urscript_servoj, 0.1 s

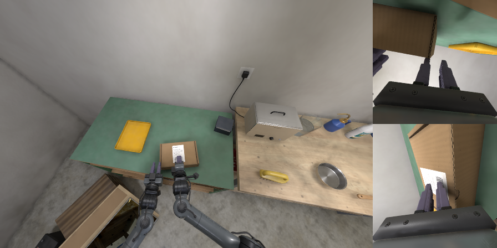R joints -6 -3 -51 90 54 -27 -92, 448 2 93, 83 -4 -56, -55 3 -83, 13. L joints -19 20 -35 101 28 -7 12, 434 141 93, 94 -14 -33, 14 99 -1, 24. Torso joints 696. Base. Camera 227 -10 874, 51 -8 -86, -15 -99 0
servoj([-0.1129, -0.0473, -0.8828, 1.5644, 0.9448, -0.4701, -1.6064]) # right
rq_move(221) # right
servoj([-0.3384, 0.3526, -0.6190, 1.7706, 0.4944, -0.1264, 0.2141]) # left
rq_move(190) # left
set_torso([0.696])
set_base([0.000, 0.000, 0.0000])

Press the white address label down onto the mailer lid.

servoj([-0.1169, -0.0478, -0.8825, 1.5597, 0.9463, -0.4720, -1.6041]) # right
rq_move(219) # right
servoj([-0.3409, 0.3512, -0.6207, 1.7660, 0.4968, -0.1336, 0.2088]) # left
set_base([0.000, 0.000, -0.0002])
